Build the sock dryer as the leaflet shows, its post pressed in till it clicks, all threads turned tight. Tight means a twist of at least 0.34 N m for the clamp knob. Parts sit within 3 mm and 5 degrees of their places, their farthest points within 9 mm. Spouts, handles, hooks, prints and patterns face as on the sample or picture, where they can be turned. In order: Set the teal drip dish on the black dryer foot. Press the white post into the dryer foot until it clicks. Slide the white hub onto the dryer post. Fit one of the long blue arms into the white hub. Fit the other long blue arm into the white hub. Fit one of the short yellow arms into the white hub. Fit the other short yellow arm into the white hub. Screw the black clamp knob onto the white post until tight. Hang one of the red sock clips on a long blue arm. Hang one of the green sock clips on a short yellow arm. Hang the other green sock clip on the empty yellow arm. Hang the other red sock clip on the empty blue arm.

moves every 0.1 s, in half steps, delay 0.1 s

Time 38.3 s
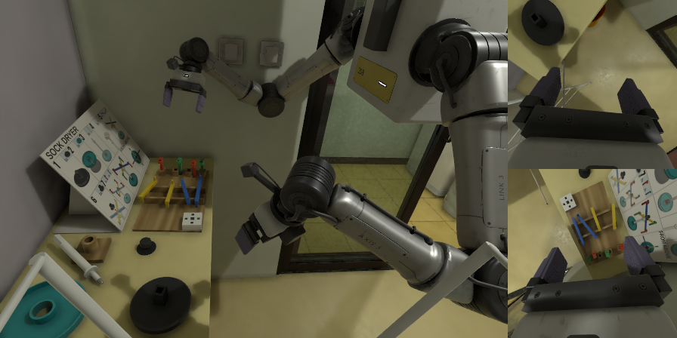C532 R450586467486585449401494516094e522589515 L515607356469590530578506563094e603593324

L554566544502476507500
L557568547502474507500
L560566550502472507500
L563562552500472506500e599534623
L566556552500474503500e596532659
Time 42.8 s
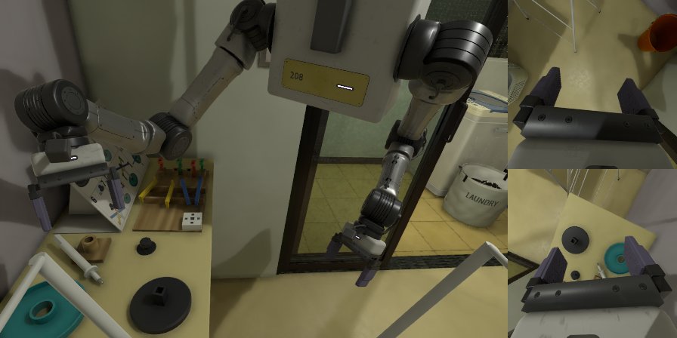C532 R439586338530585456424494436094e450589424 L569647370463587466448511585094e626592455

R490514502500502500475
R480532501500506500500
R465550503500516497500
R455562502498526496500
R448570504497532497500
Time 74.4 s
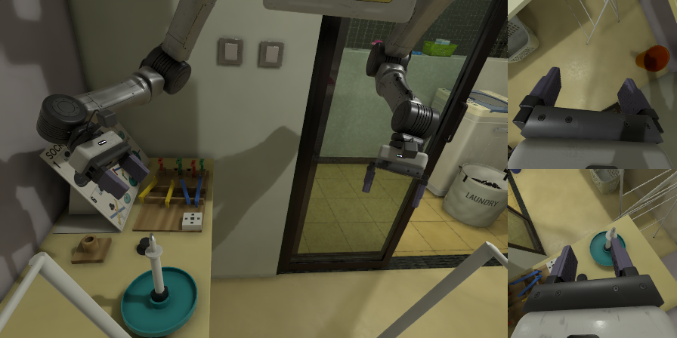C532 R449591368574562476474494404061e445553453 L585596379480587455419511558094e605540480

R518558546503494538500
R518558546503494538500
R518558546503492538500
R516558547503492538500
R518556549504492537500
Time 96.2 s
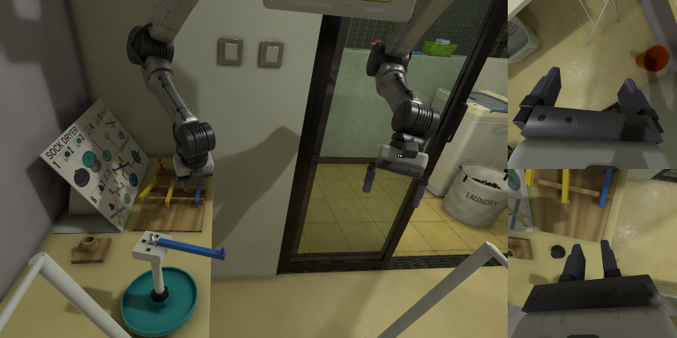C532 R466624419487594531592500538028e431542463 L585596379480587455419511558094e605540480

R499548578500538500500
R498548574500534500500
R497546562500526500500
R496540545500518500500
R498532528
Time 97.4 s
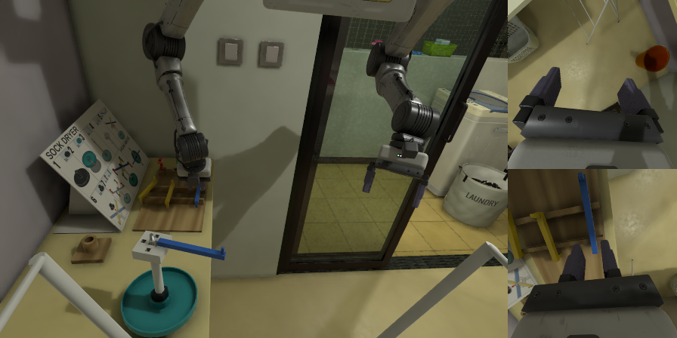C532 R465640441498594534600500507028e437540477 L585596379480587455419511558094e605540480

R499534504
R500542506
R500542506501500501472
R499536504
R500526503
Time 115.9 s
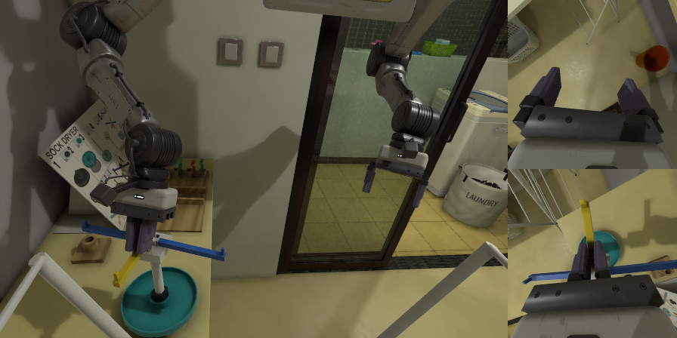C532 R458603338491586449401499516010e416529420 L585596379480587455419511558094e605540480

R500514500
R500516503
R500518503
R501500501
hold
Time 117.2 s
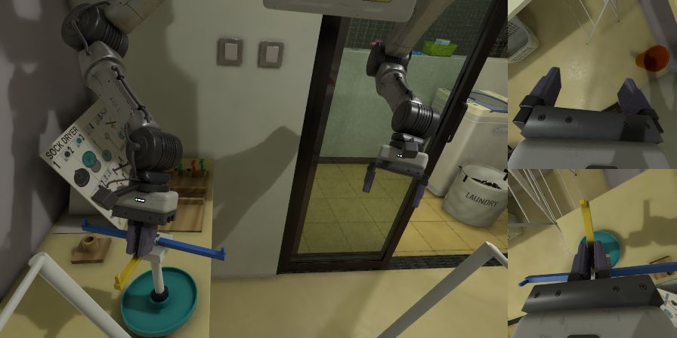C532 R458605338491586449401499516010e417530420 L585596379480587455419511558094e605540480

R501512501
R501516501
R500518503
R500520503
R500520503
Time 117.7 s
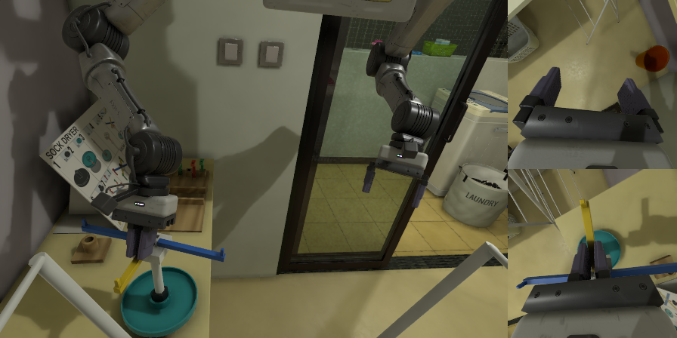C532 R458607338491587451401499517010e418531419 L585596379480587455419511558094e605540480

R500516503
hold
hold
R500506503
R500500503499500501513
hold
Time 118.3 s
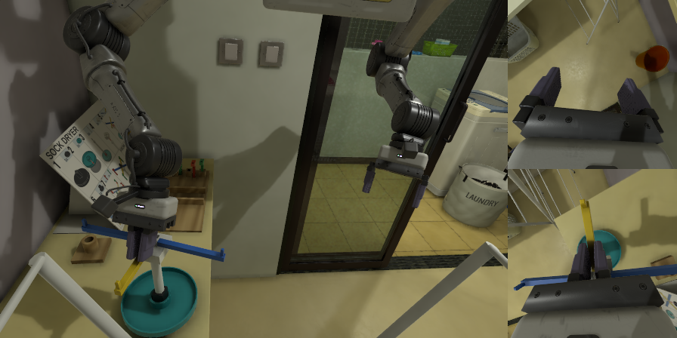C532 R458608338491587451401499517010e418531419 L585596379480587455419511558094e605540480

R500500500500500500500
hold
hold
hold
R500496500
R500482500
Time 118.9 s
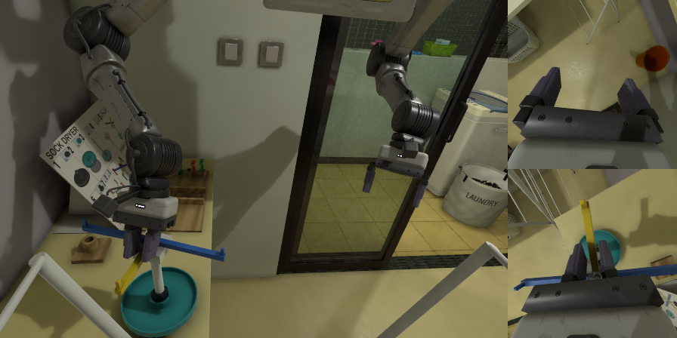C532 R458608338491586451401499517023e418531419 L585596379480587455419511558094e605540480

R497468503500500500505
R495462514
R491464530
R481476559501500499500
R473488583503500497500
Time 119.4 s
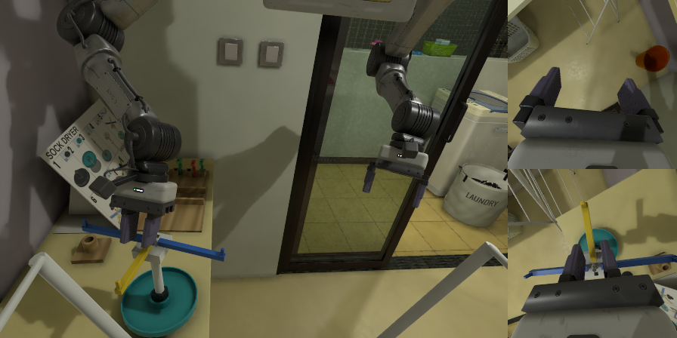C532 R457600342491586451401499517028e414527422 L585596379480587455419511558094e605540480

R470500600503500497500
R469510602503500497500
R468520603
R466526602501502499500
R468532601
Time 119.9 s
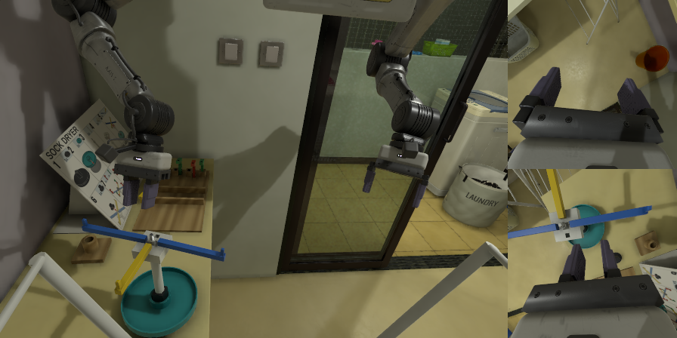C532 R449601367493588452401501517028e405516439 L585596379479587455419511558094e605540480

R467538598501500499500
R466544596501500499500
R466546594
R467548592
R466550591500502500500
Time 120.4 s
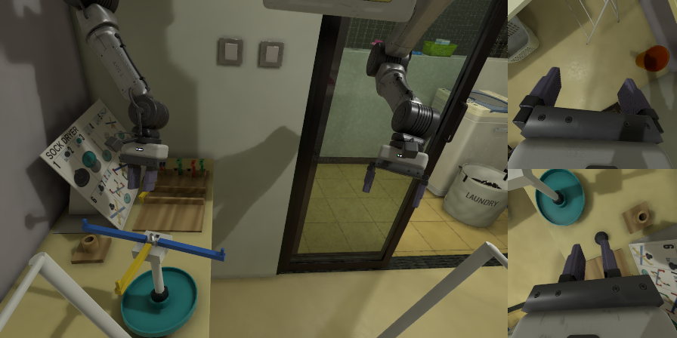C532 R440611393493588453402502518028e403509452 L585596379480587455419511558094e605540480

R466550591
R466550591499502501500
R464550592
R464550592499502501500
R464548587497502503500
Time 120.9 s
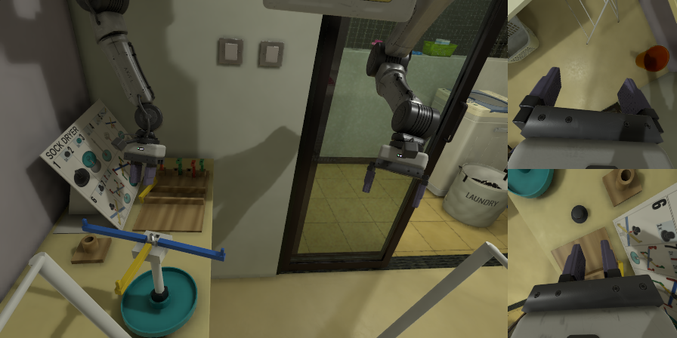C532 R430625418492588453402502519028e405511462 L585596379480587455419511558094e605540480

R465546582499502504500
R471542571
R477538555499500501500
R485532535
R491524519
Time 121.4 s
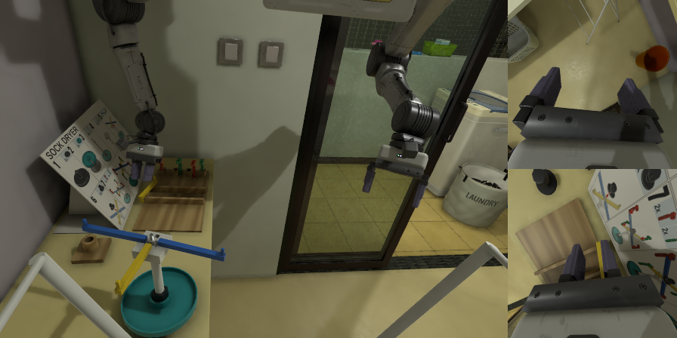C532 R421636438490587451402500520028e412517471 L585596379480587455419511558094e605540480

R495512506
R499504501
hold
R500500500
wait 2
R498516496
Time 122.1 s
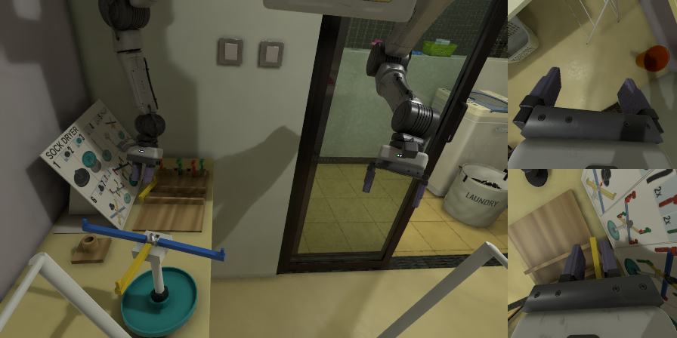C532 R420640440490587451402500520028e414519472 L585596379480587455419511558094e605540480

R498532493
R501542490
R500542492500500500472
R498536493
R500526494
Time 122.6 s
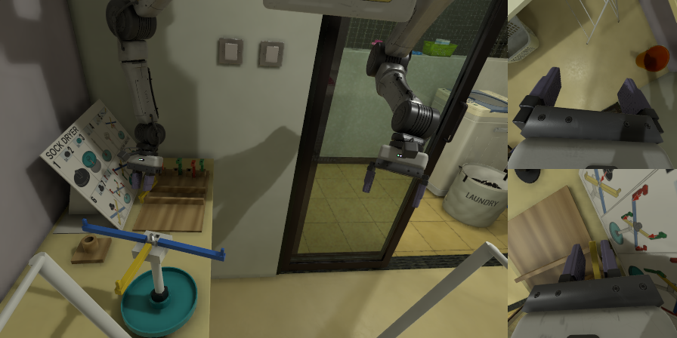C532 R420648439490587451402500520028e419527471 L585596379480587455419511558094e605540480

hold
R500504500
hold
R500500500
hold
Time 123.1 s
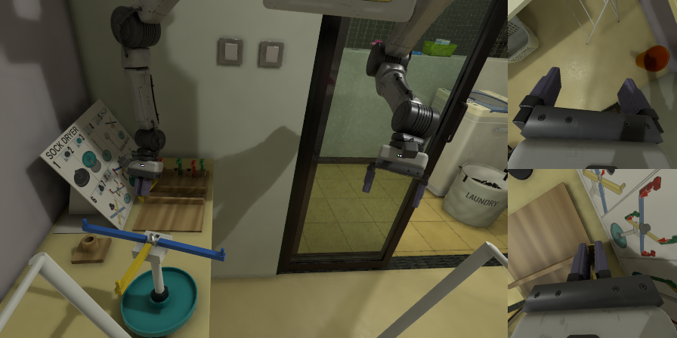C532 R420651438490587451402500520011e421530470 L585596379480587455419511558094e605540480

hold
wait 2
R500482500
R501464496
R508446480501500501500
R521438457
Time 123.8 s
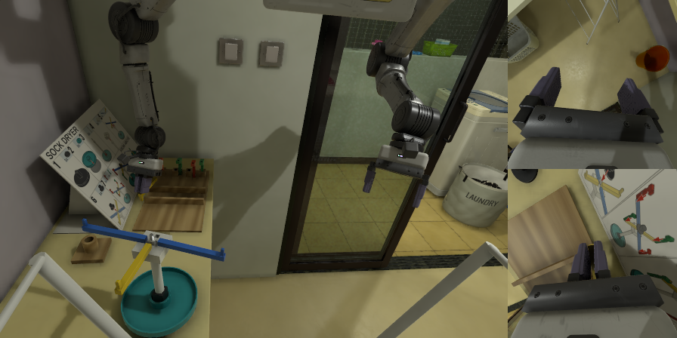C532 R420648438490587451402500520010e419527471 L585596379480587455419511558094e605540480

R530440435502500504500
R533446422503500506500
R537450415
R539454413504500501500
R539458413
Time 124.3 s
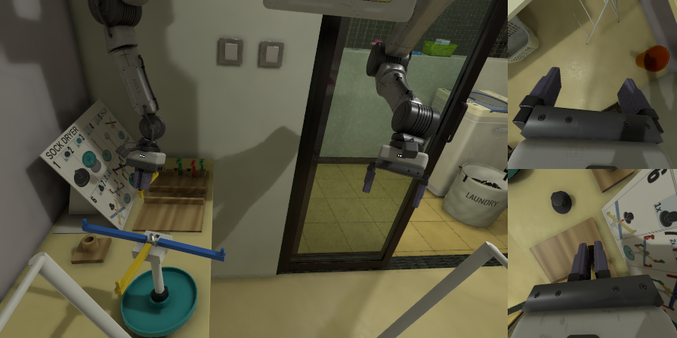C532 R428632421487587453402496520010e410517465 L585596379480587455419511558094e605540480

R539458411501500501500
R537456412501500501500
R536452413
R534450415
R536450413499498499500
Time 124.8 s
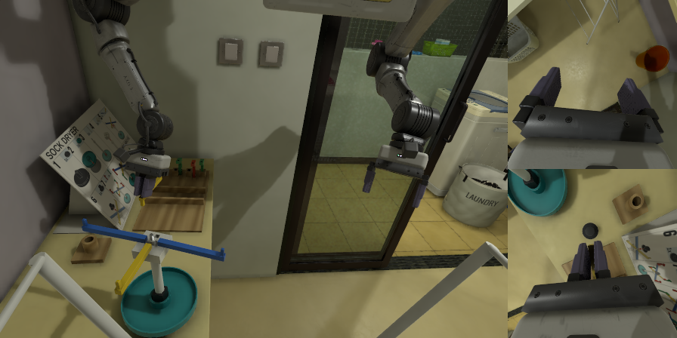C532 R438620397486588455402495520010e407516454 L585596379480587455419511558094e605540480

R539450413
R540452415497498497500
R543452415
R546456417497498497500
R548462421496498496500
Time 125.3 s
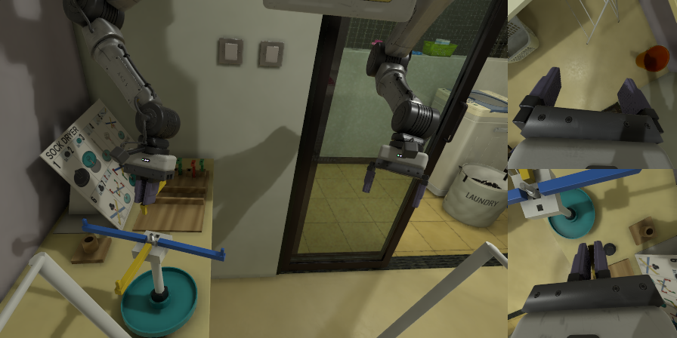C532 R449607374488588454402496519010e407519443 L585596379480587455419511558094e605540480

R544468429
R537478442497500497500
R529490456
R517504472
R509510487
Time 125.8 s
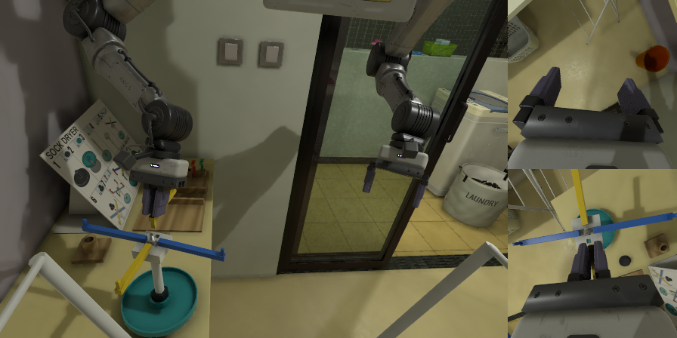C532 R460599357490587452402499518010e412526433 L585596379480587455419511558094e605540480

R501508496
R500504500
hold
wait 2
R500502500
R500506500497498500500
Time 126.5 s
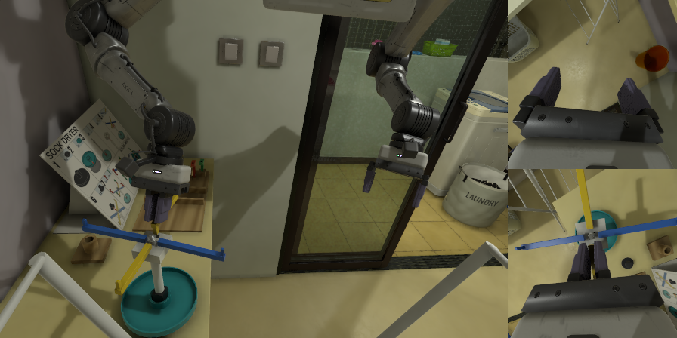C532 R461601355491587451402499518010e413528431 L585596379480587455419511558094e605540480

R501508501
R501508501
R500508500
R500508500
R500510500
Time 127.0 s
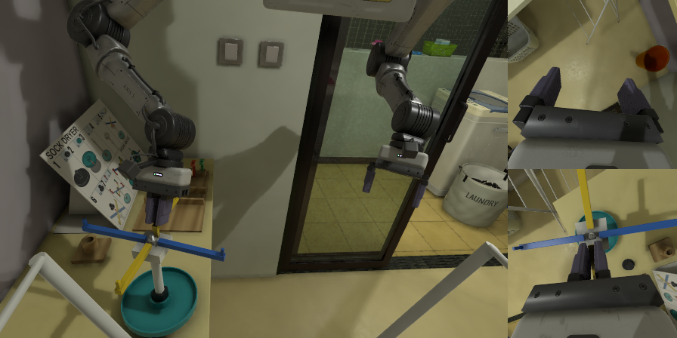C532 R461603355491586450402500517010e414529432 L585596379480587455419511558094e605540480

R500510500
R500510500
R500512500
R500512500
R500512500
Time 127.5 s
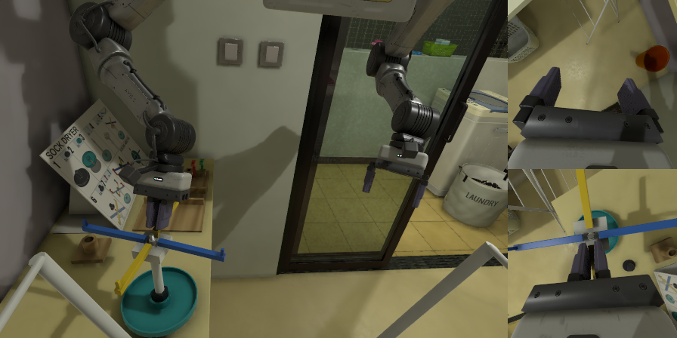C532 R461606355491586450401500517010e415530432 L585596379480587455419511558094e605540480

R500510500
R500508500
hold
hold
R500502500500500500513
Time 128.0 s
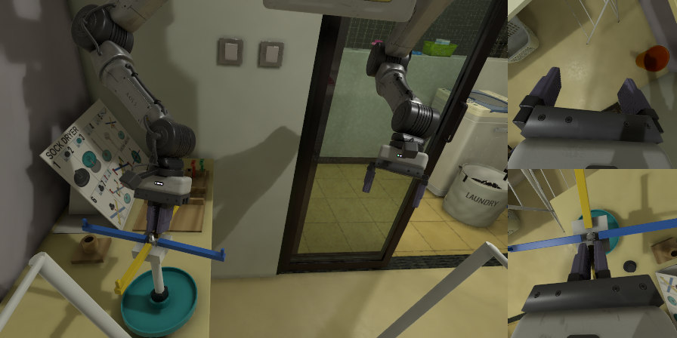C532 R461608355491586450401500517010e416531431 L585596379480587455419511558094e605540480

hold
hold
hold
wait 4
R500496500
R500482500
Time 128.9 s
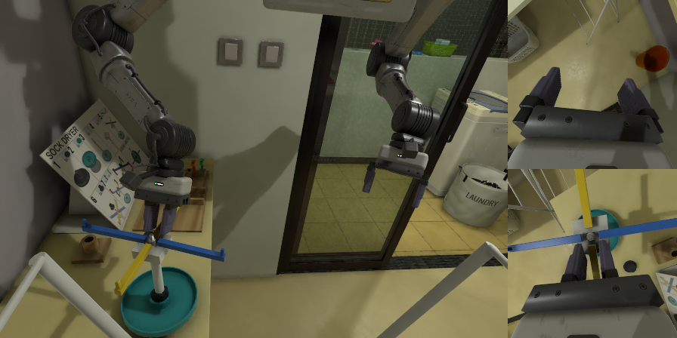C532 R461608355491586450401500517023e416531431 L585596379480587455419511558094e605540480

R497468503500500500529
R489464509
R478472521503500500500
R459486544508504500500
R445502563517508499500
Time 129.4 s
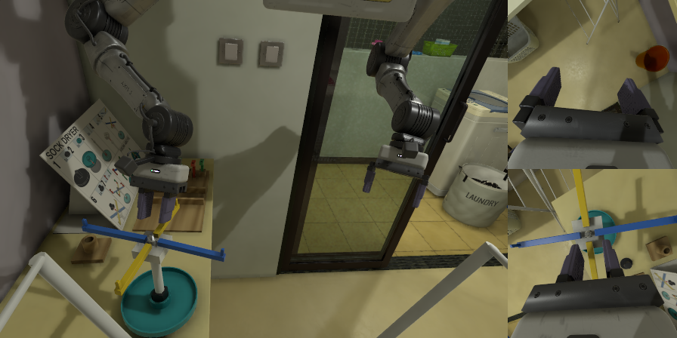C532 R459601357491587451402500517038e412526433 L585596379480587455419511558094e605540480

R437528572524510498500
R442550569527512495500
R453572566528512493500
R464586560529512492500
R474594555529514492500
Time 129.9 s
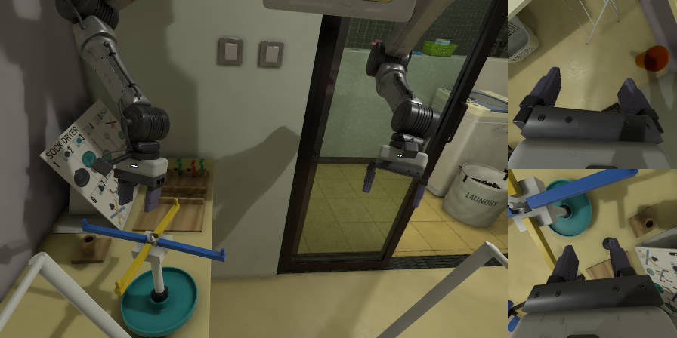C532 R444611375490595471403498526052e406518439 L585596379479587455419511558094e605540480

R480594552528514490500
R485592552526512489500
R486586544521510489500
R490576532515508492500
R495564520510504495500
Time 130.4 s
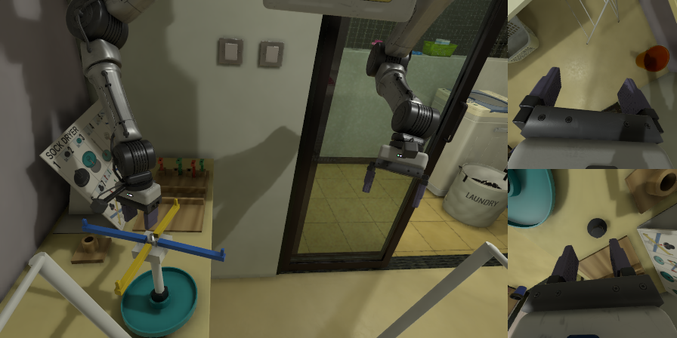C532 R438635389498600496407499537052e412527436 L585596379480587455419511558094e605540480

R498546509
R497530503
R499514501
hold
hold
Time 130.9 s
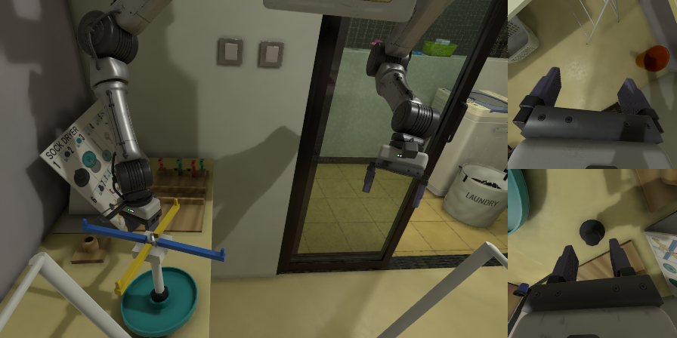C532 R438647392500600500408500538052e417533433 L585596379480587455419511558094e605540480

hold
hold
R500516500
R500534500
R503544500
R500544500500502500467
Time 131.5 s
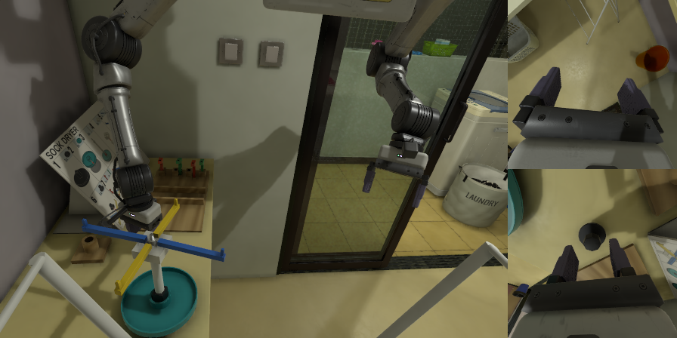C532 R438652392500600500408500538052e420535432 L585596379480587455419511558094e605540480

R500536500
R500526500
R500514500
R499504499
hold
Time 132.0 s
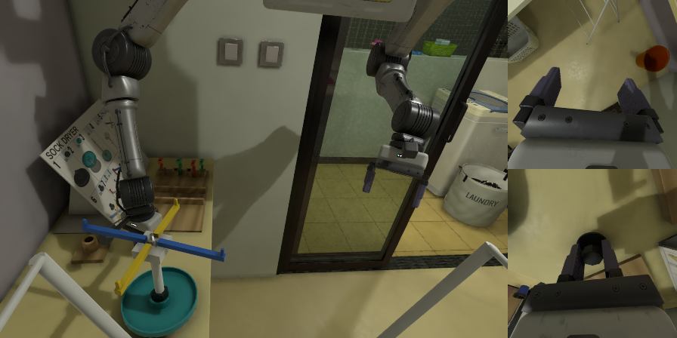C532 R438659392500600500408500539030e426541429 L585596379480587455419511558094e605540480

hold
hold
R500482500
R500462500500498500500
R499436499497492503500
R503418494494486503500
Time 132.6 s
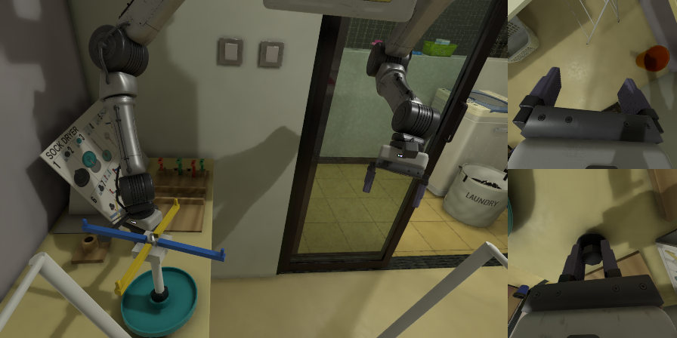C532 R438655392500600500408500539029e423538431 L585596379480587455419511558094e605540480

R505404488493480505500
R508398483493474505500
R512396478494472503500
R514398472494472503500
R518402462497472503500
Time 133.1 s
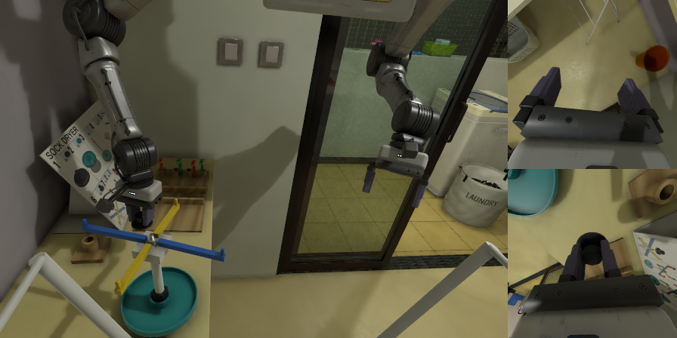C532 R439630388496600494402498520029e409523436 L585596379479587455419511558094e605540480

R522406452500472503500
R526414442501470501500
R530424432504470501500
R535436423506472500500
R542448416507472498500
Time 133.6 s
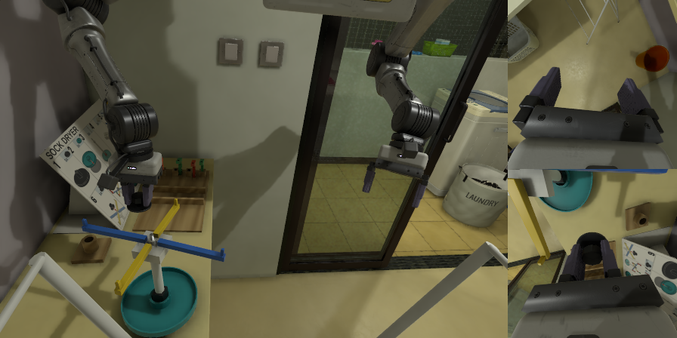C532 R445605375496600492400495493029e404513430 L585596379480587455419511558094e605540480

R545462419508474497500
R546474420508476497500
R542490433506482497500
R534504448504490498500
R520516469
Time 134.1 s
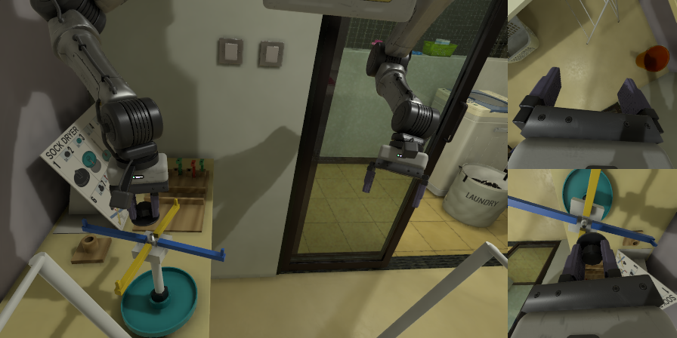C532 R457596354499600498404499471029e410518413 L585596379480587454419511558094e605540480

R509520484
R503516497
hold
hold
hold
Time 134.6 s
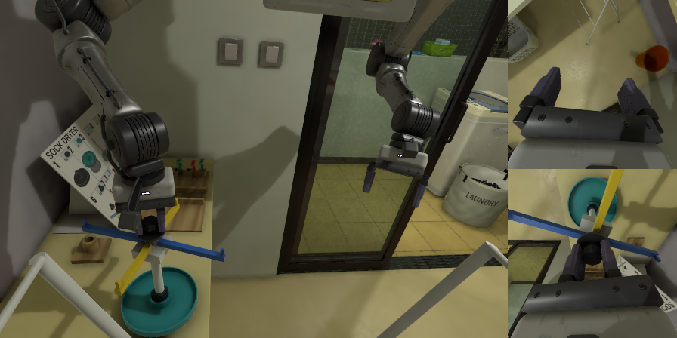C532 R460600350499600499405499470029e414521408 L585596379480587455419511558094e605540480

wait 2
R497504500
R497508500
R499508501501500499500
R500506500
R500506500
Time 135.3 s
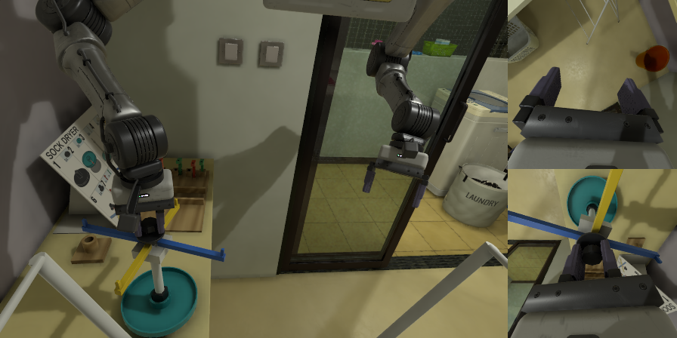C532 R460601350500600500405500470029e414521409 L585596379480587455419511558094e605540480

R501508499
R500508500
R500508500
R500508500
R500506500
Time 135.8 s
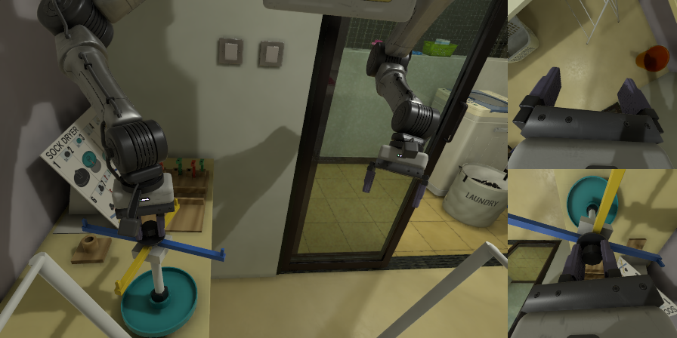C532 R460603350500600500405500470029e415522408 L585596379480587455419511558094e605540480

R500504500
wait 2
R500504500500544500500
R500502500500588500500
R500502500500606500500
R500502500500608500500
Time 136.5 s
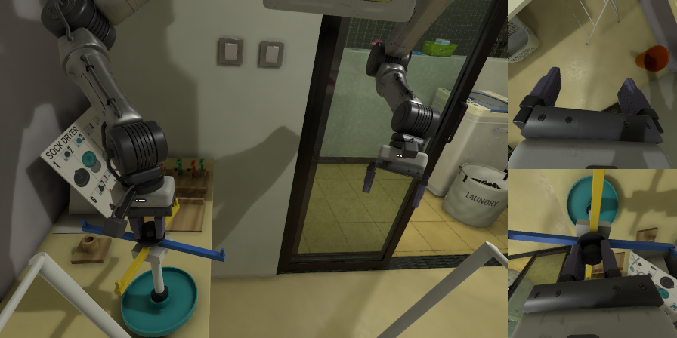C532 R460603350500600500400500500029e416524410 L585596379480587455419511558094e605540480

R500502500500608500500
R500502500500608500500
R500502500500608500500
R500502500499608501500e519530523
R500502500499608501500
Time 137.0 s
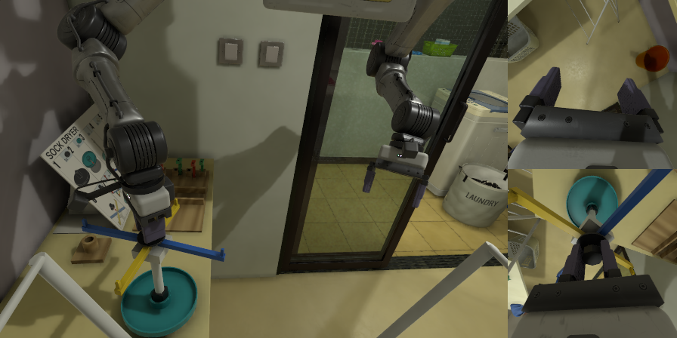C532 R460603350500600500445500584029e419530415 L585596379480587455419511558094e605540480

R500502500500608500500
R499502499500608500500
R500502500499608501500
R500502500499608501500
R499502501500608500500
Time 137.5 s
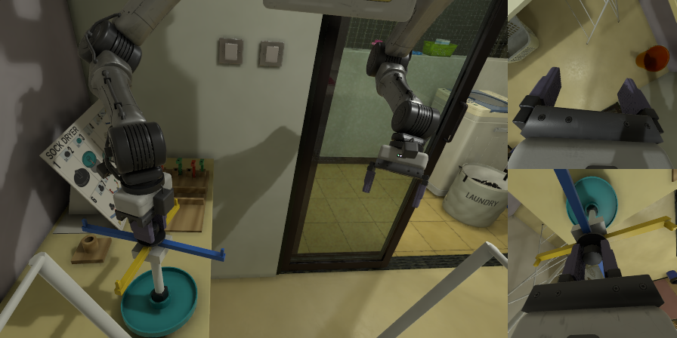C532 R460603350500600500540500591029e424538420 L585596379480587455419511558094e605540480

R500502500500606500500
R500502500499606501500
R500502500499608501500
R499502501500608500500
R499502501500606500500
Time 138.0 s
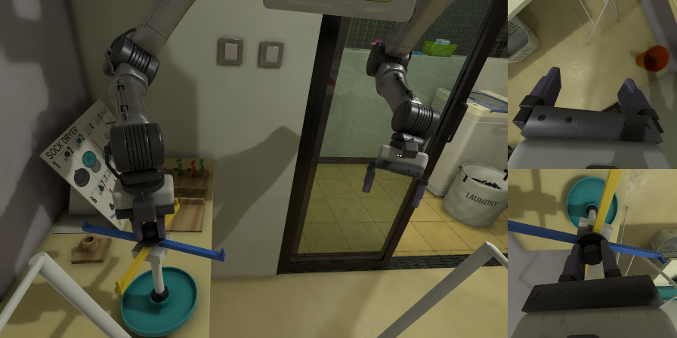C532 R460603350500600500599500516029e433546426 L585596379480587455419511558094e605540480

R500502500499606501500
R500502500499608501500
R500502500500608500500
R500502500500606500500
R500504500500606500500
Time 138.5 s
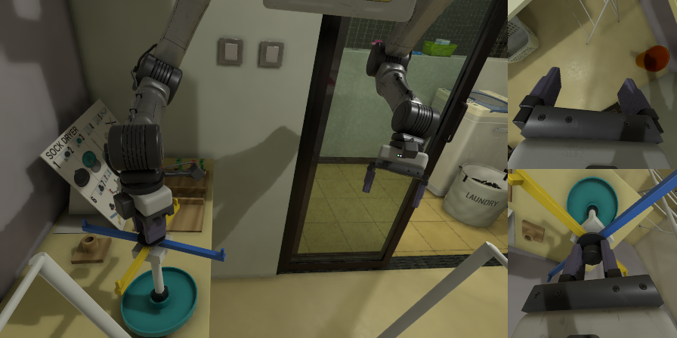C532 R460604350500600500567500426029e447555430 L585596379480587455419511558094e605540480

R500504500499606501500
R500504500500608500500
R500504500500606500500
R500504500500606500500
R500504500500606500500
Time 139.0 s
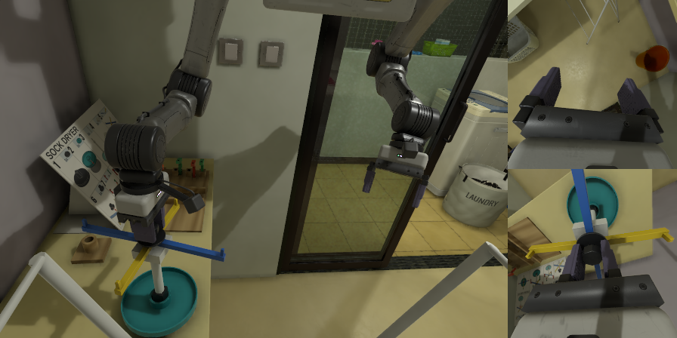C532 R460604350500600500475500403029e466561431 L585596379480587455419511558094e605540480

R500504500499606501500
R500504500500608500500e577504481
R500504500500608500500
R500504500500606500500
R500504500500600500500e568494473
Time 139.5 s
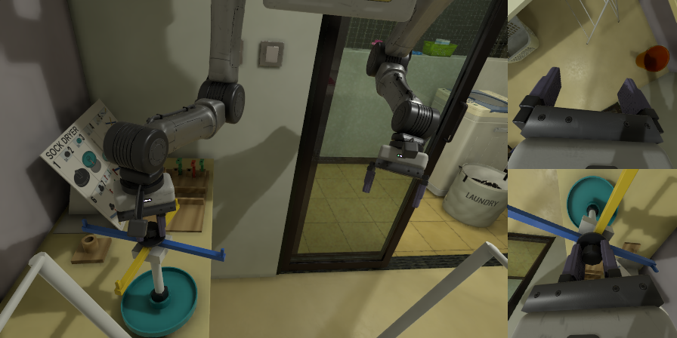C532 R460604350500600500405500468029e488563427 L585596379480587455419511558094e605540480

R500504500500562500500
R500504500500522500500
R500504500500504500500
hold
R500500500
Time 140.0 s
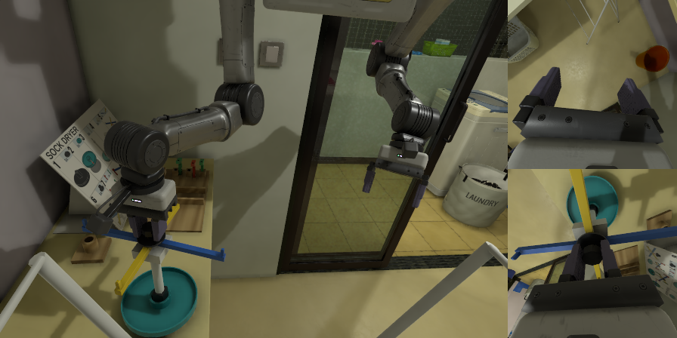C532 R460604350500600500401500516029e497562423 L585596379480587455419511558094e605540480

hold
hold
R500500500
R500500500500500500511
hold
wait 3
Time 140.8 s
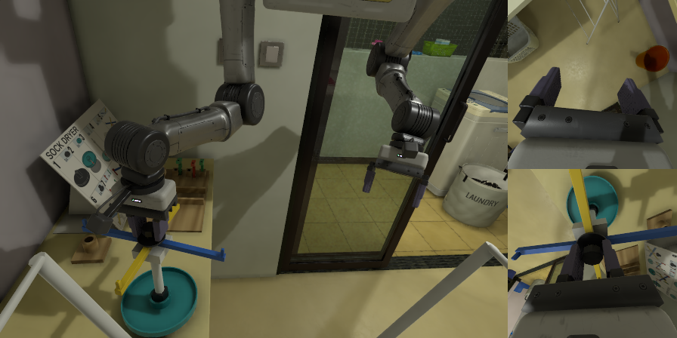C532 R460604350500600500401500516038e497562423 L585596379480587455419511558094e605540480

hold
R500500500500496500500
R500502500500462500500
R500502500500418500500e443508527
R497502500500394500500
R497502500500386500500
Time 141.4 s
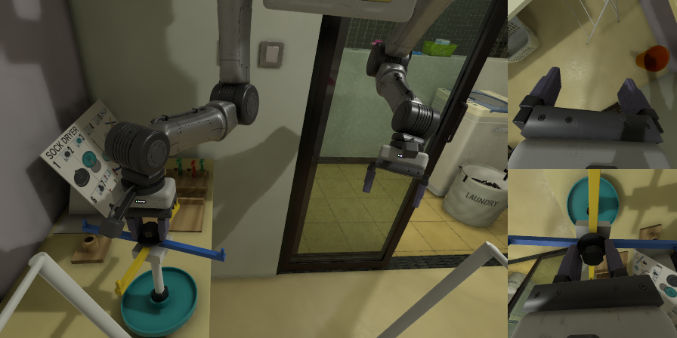C532 R460604350500600500401500487040e491563425 L586596379480587455419511558094e605540480

R500500500500386500500e413498526
R500500500500388500500
R499500501500388500500
R500500500501388499500
R500500500501388499500e415478507
